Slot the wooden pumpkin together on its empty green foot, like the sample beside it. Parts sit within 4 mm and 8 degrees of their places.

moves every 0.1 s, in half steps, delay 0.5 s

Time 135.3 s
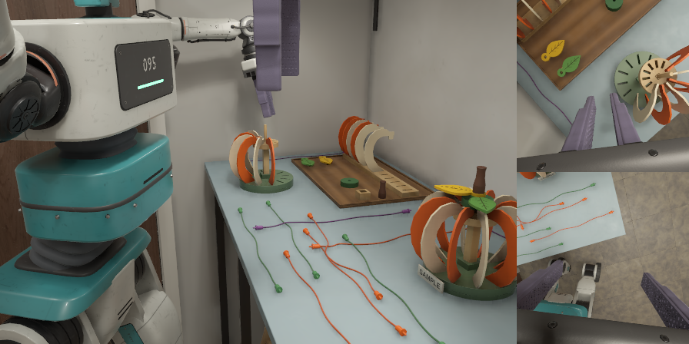C518 R507518385500600500480500402128e445463344 L509570609523597491471498404024e423506581

L509498509503492499500
L501498503
hold
hold
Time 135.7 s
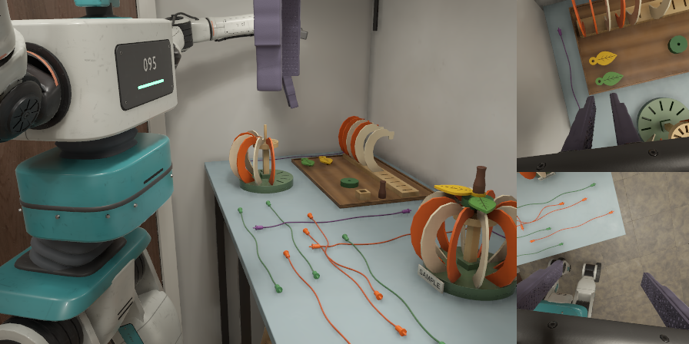C518 R507518385500600500480500402128e445463344 L527566623525597504517500401024e443508585

B500500496
B500500489
B500500480
L501500498 B500500471
B500500461
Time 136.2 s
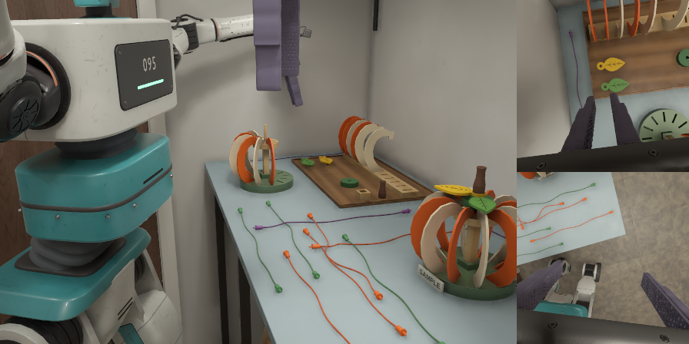C518 R507518385500600500480500402128e445463344 L529566625525596507523501403024e447510585

R499500497 L503500499 B500500453
B500500446
L501500498 B500500440
B500500434
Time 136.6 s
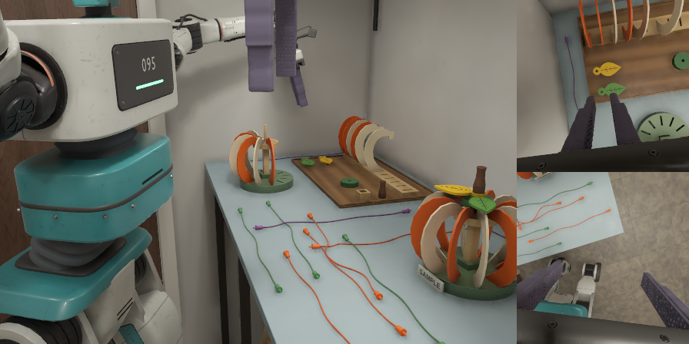C518 R505518382500600500477500403128e441463344 L535566622526596506520501402024e451510584

L501500498 B500500429
B500500425
R498500499 B500500422
B500500420
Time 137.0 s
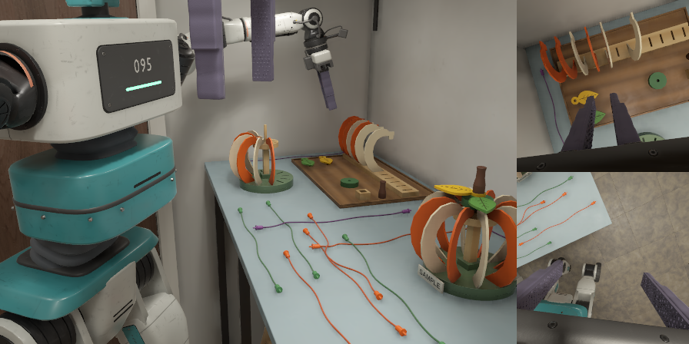C518 R492518369500600500462500408128e421463341 L561566601526596502504501400024e475510576

B500500419
L501500498 B500500419
B500500420
B500500423
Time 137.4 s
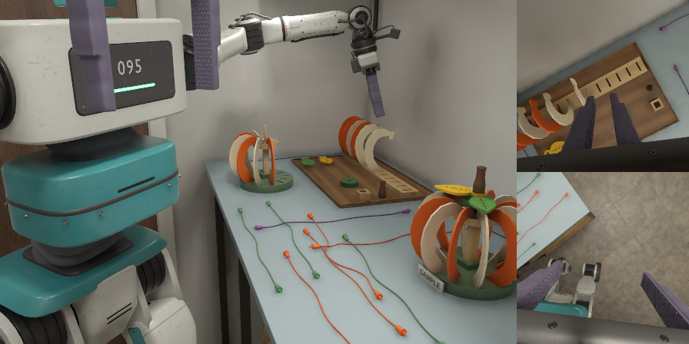C518 R475518357500600501445500417128e402463342 L587566571526596497485501401024e495510565

B500500427
B500500432
L501500503 B500500437
R502500501 B500500443
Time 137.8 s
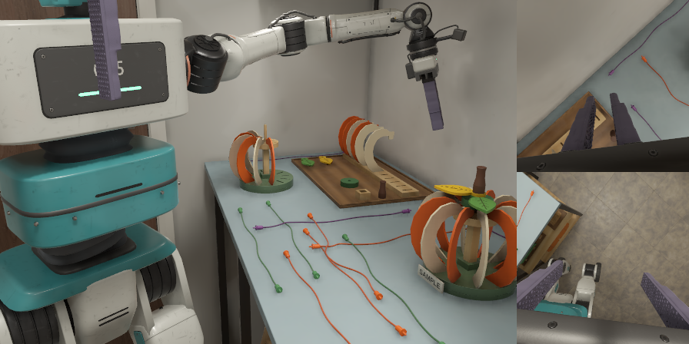C518 R447518345500600501424500435128e370463353 L613566520524597490458501409024e526510536

B500500450
L499500502 B500500458
B500500466
L501498503498500499500 B500500475
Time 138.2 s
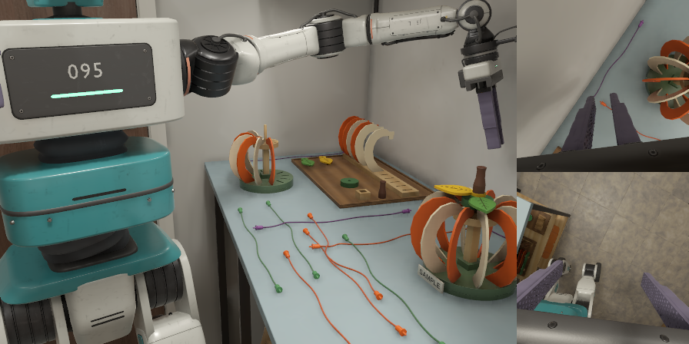C518 R423518341500600501412501453128e350463365 L624566476521597485440501420024e541510512

B500500484
R503500499 L500500504
B492500499
R502500501 B478500500
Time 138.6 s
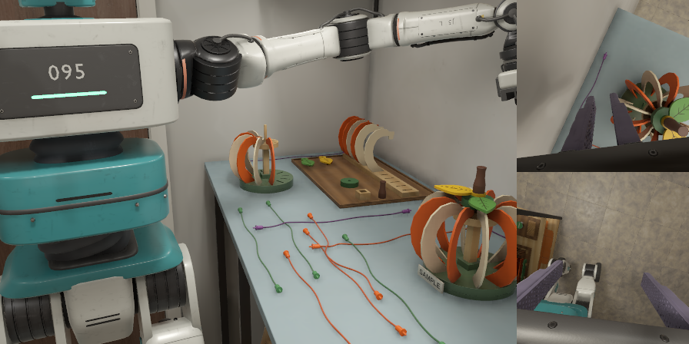C518 R409518342500600501406500465128e341463373 L625566449519597482430501429024e547510498

B462500500
B451500500
B446500500
B448500500
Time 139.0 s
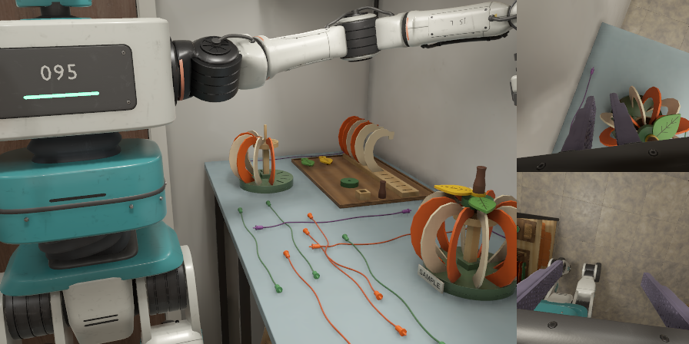C518 R403518342500600500405500470128e338463378 L625566439519596481426501433024e549510492

B456500500
B470500500
B486500501
B498500505
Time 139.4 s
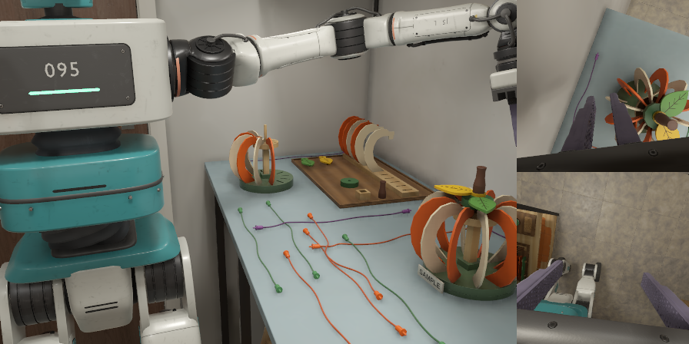C518 R399518356500600501405500470128e334463391 L620566453519596481426501433024e545509506

B502500514
B502500525
R501498503 L500500504 B501500537
L502500505 B500500547
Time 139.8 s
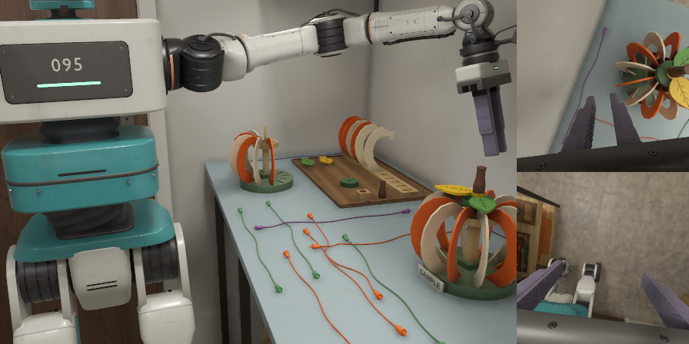C518 R393518376500600500405500470128e328463410 L614565472519596480426501433024e539509525

B499500556
R502500501 L499500502 B499500563
B499500569
L499500502 B500500574
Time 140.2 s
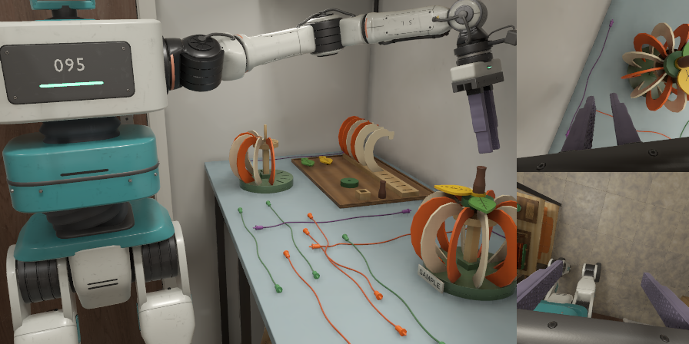C518 R399518374500600501406500465128e333463404 L615566483520596482430501429024e536509534

B500500577
B500500578
B500500577
B500500574
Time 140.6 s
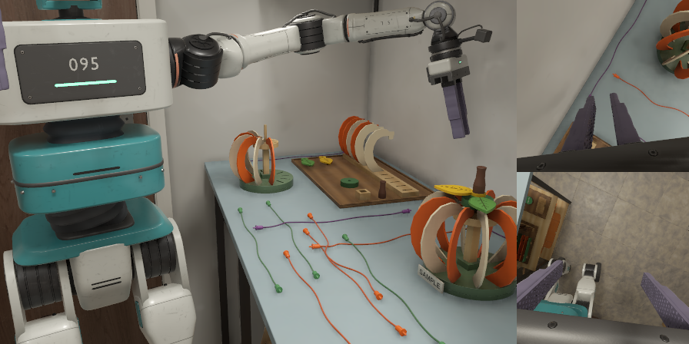C518 R416518374500600501413500451128e345463395 L613566515522596485441501419024e528509551

B500500570
B500500564
B500500556
L501500498 B500500547
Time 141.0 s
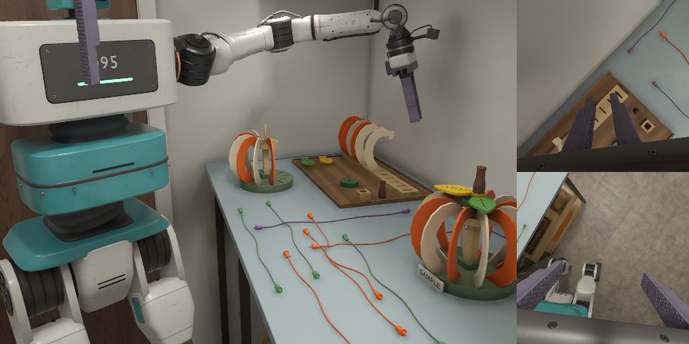C518 R444518380500600501428500430128e373463380 L598566567526596491464501407024e503509582

B500500537
L501500498 B500500527
R498500499 L501500498 B500500515
L504500497
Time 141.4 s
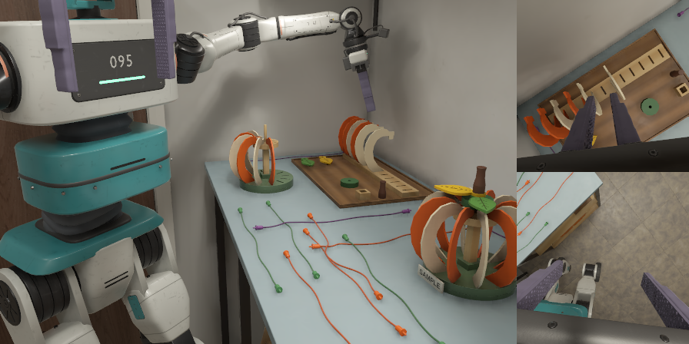C518 R463518388500600500443500418128e390463376 L579566600527596496482501402024e487509596

R499500497
hold
hold
hold
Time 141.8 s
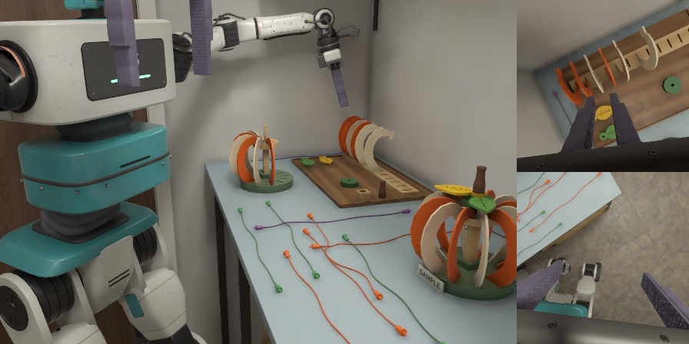C518 R475518396500600500453500412128e404463374 L563566620527596499495501400024e472509605

L523524516499482497500
L545546531500466496500
L551550532500464496500
L542538527501470494500
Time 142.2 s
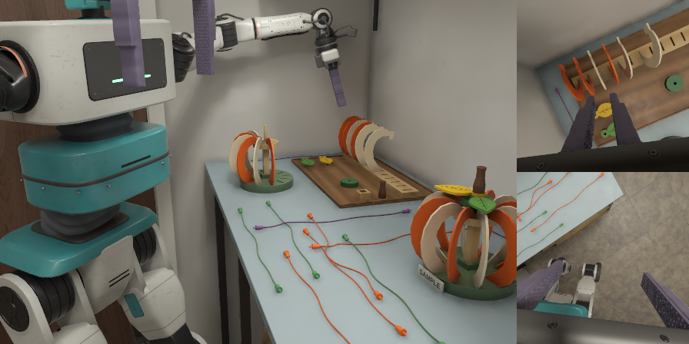C518 R474518395500600500453500412128e403463374 L564566620527596499495501400024e473510604

L522520515500482496500
L506506505
hold
hold
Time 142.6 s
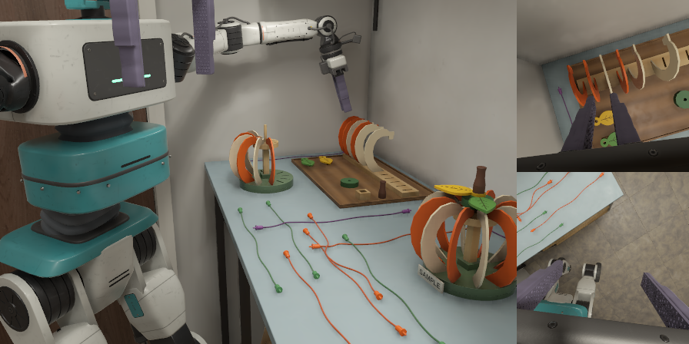C518 R475518395500600500453500412128e403463374 L570572624528596503510500401024e477512603

hold
hold
L496514507502498501500
L497528512
L504538511
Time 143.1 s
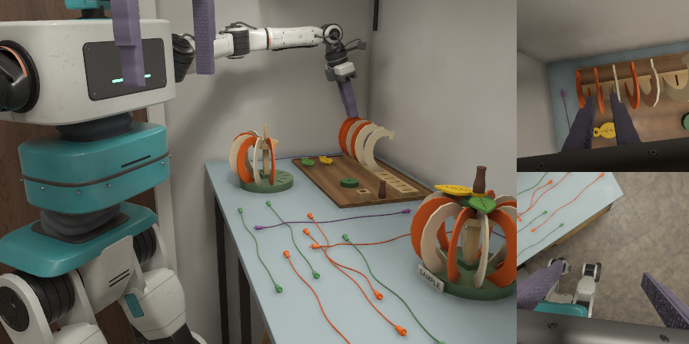C518 R475518395500600500453500411128e403463374 L574576627530595506521500402024e482515601

L511544505
L513542502
L510534503
L506518501
hold
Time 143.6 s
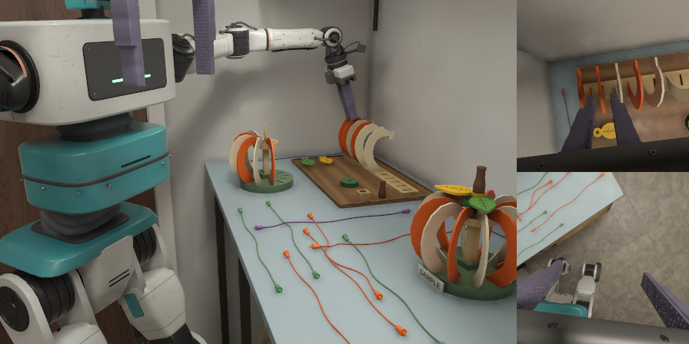C518 R475518395500600500453500411128e403463374 L574580629530595507522501403024e482516601

hold
L500500500500500500476
hold
hold
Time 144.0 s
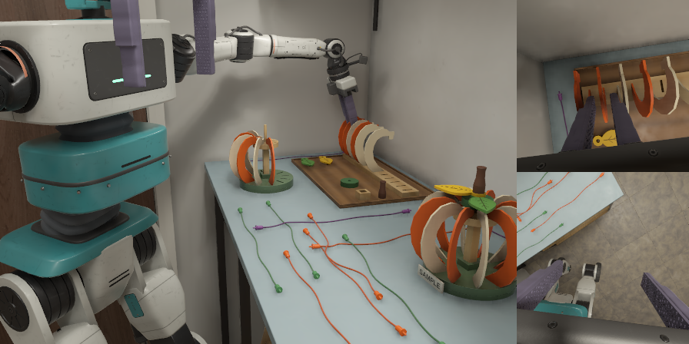C518 R475518395500600500453500411128e403463374 L576587629530595507522500403024e485518600

hold
hold
hold
hold
hold
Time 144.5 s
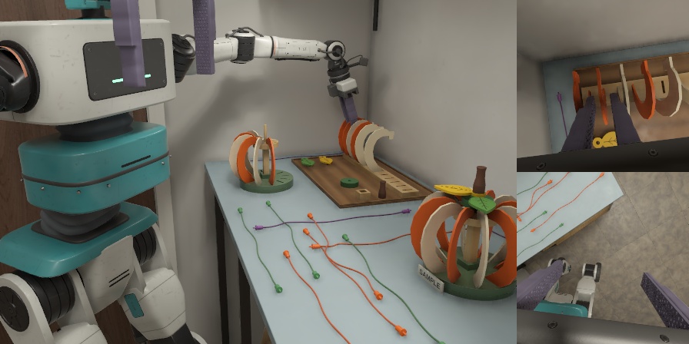C518 R475518395500600500453500411128e403463374 L576588629530595507522500403005e485518600

L500486500
L500472500
L498464499500502500500
L494466499500506500500
L481468493501514503500
L464472487502522505500
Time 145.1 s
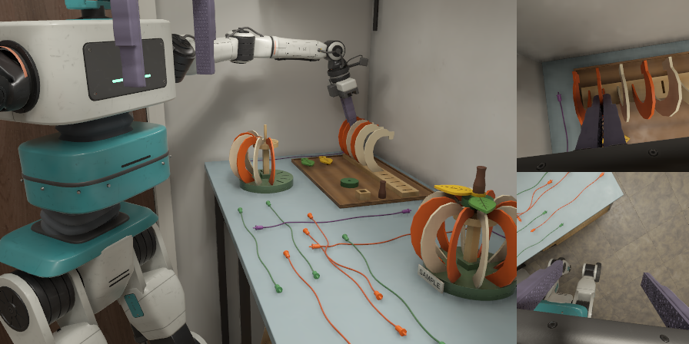C518 R475518395500600500453500411128e403463374 L576588629530595507522500403003e485518600

L441478476501534507500
L416486466498544508500e424460523
L398494455498554508500e409460522
L388498447498562508500e405464516
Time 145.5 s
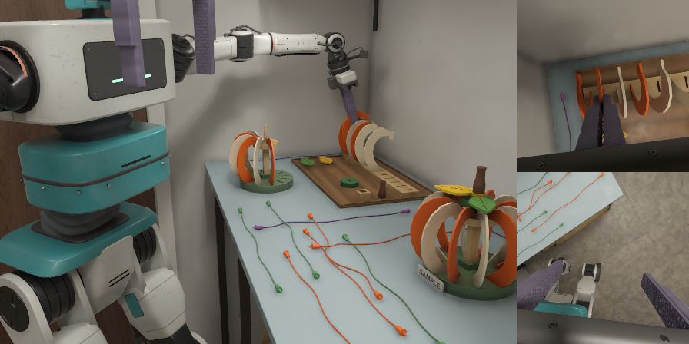C518 R475518395500600500453500411128e403463374 L575581629530595506519501402003e483516601

L382500445496566507500e406472510
L384500446496566507500e409484505
L384502446496566505500
L384502446495566502500
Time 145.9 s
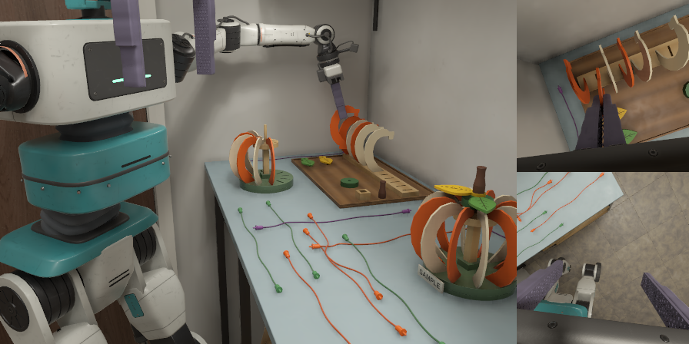C518 R475518395500600500453500411128e403463374 L563577624527596501496503400003e473510604

L384502446493568501500
L384502446492566498500
L392504452490562497500e417518484
L407506457491556496500e430524484
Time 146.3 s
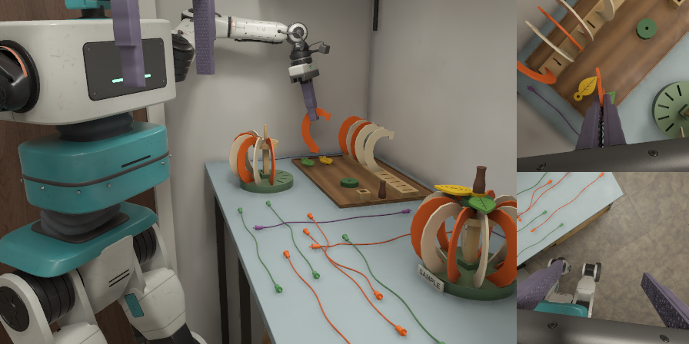C518 R475518395500600500453500411128e403463374 L539576613520597490451501413003e451503607

L434512470493542496500
L461516483496528498500
L484510492497514501500
hold
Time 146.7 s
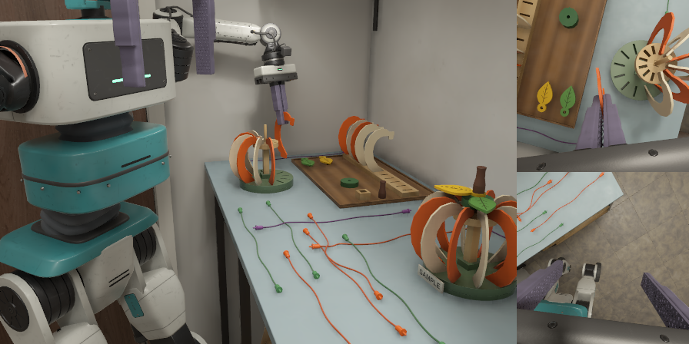C518 R475518395500600500453500411128e403463374 L513577602513597478415499447003e431503605

L500500500
hold
hold
L503504499
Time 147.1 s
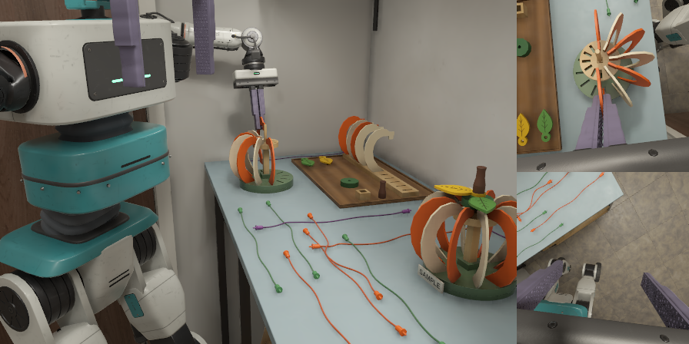C518 R474518395500600500453500411128e403463374 L498579595508595470403500476003e420507602

L506508496
L506510496502502501500
L506510496
L504510497
L503510499
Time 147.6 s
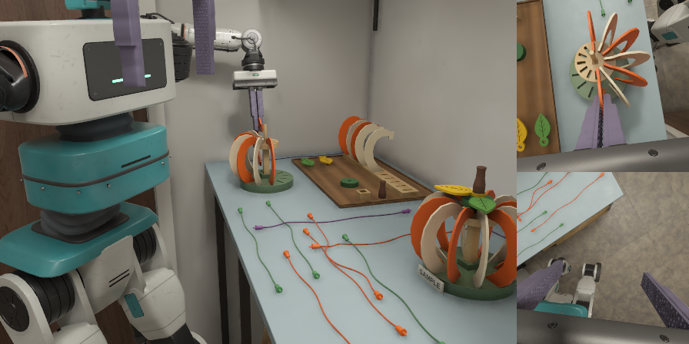C518 R475518395500600500453500411128e403463374 L498579595506595470402500478003e420507602

L502510501501498498500
L500510500
L498510499500500500500
L500512500
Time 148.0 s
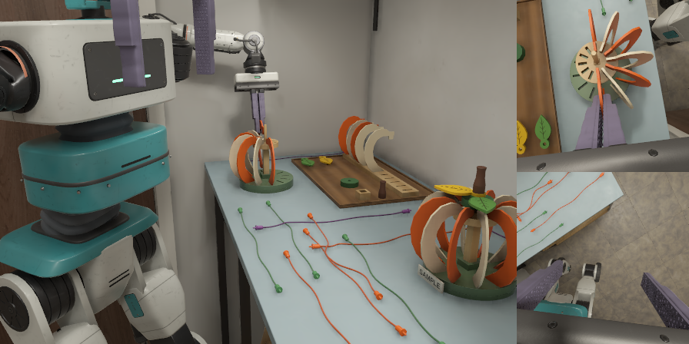C518 R475518395500600500453500411128e403463374 L499582594506595470402499479003e422507603

L502512501
L502512501
L500512500
L499510502
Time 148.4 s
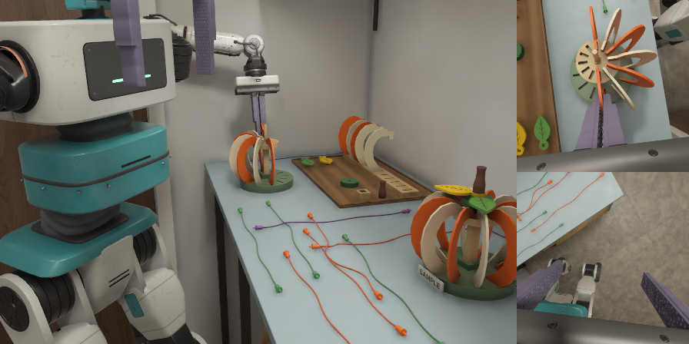C518 R475518395500600500453500411128e403463374 L499584594507595471402500478003e421508603

L499506502
hold
hold
L500500500502500501517
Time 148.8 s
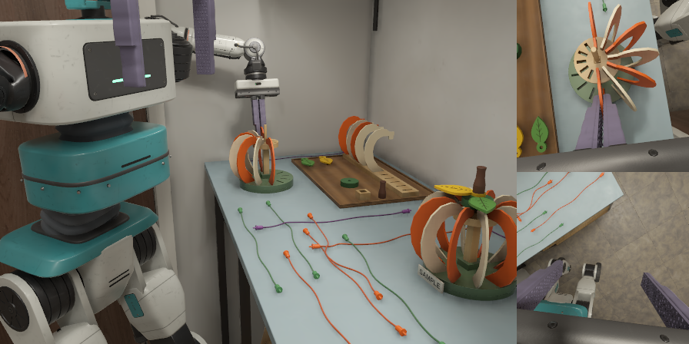C518 R474518395500600500453500411128e403463374 L499587594506595471402500478003e422508603

hold
hold
hold
hold
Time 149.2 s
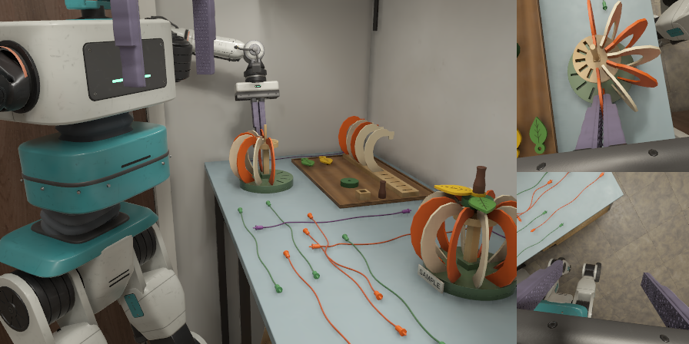C518 R475518395500600500453500411128e403463374 L499588594506595470402500478003e422509604

hold
hold
L499482506
L498460513
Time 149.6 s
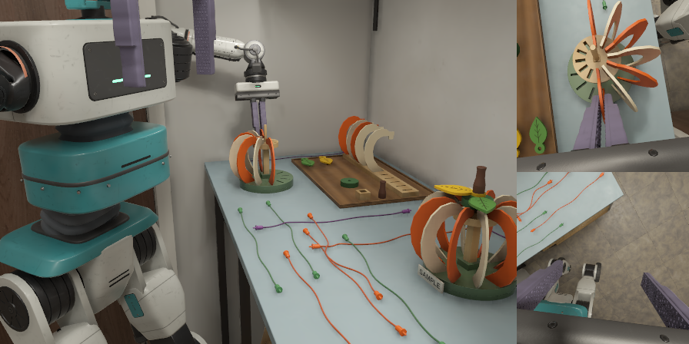C518 R475518395500600500453500411128e403463374 L499588594506595471402500478017e422509604

L497448516500498500500
L499448515500496500500e493494496
L515462519501486503500
L539476521504474506500
L573488524507456508500
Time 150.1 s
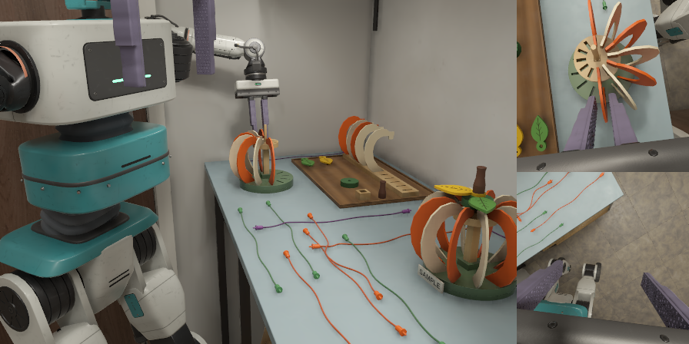C518 R475518395500600500453500411128e403463374 L499583595506596471402500478020e422507603

L603494530507440508504
L618498535507432508500
L624500538508430506500
L626500537509428504500
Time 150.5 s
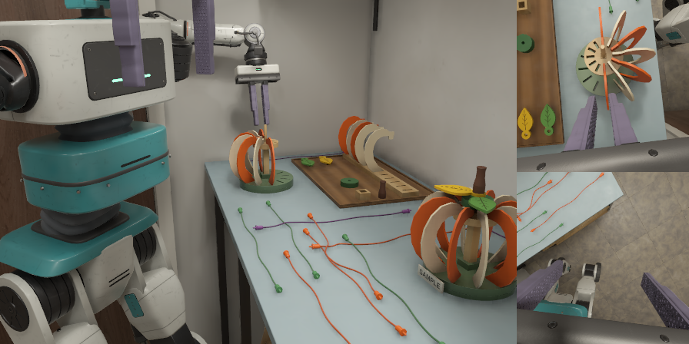C518 R474518395500600500453500411128e403463374 L503575599507596473405498468020e424505604

L626498537508428502500e607512499
L626498539507428499500e607528494
L626498539506428496500
L622500537505430494500
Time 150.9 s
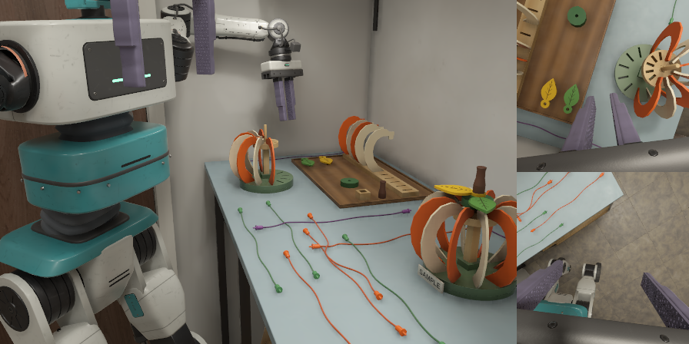C518 R475518395500600500453500411128e403463374 L524574605511598481427495432024e439501606

L617500535505434494500
L589506528503446495500
L557514519503460495500
L530508512504478495500
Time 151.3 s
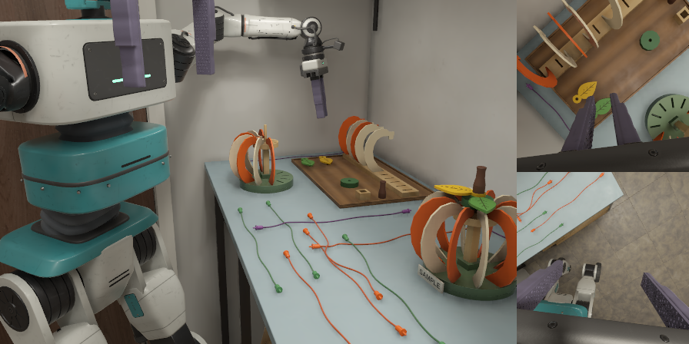C518 R475518395500600500453500411128e403463374 L551573613515599493472498404024e463504606

L511502505
hold
hold
L505516503
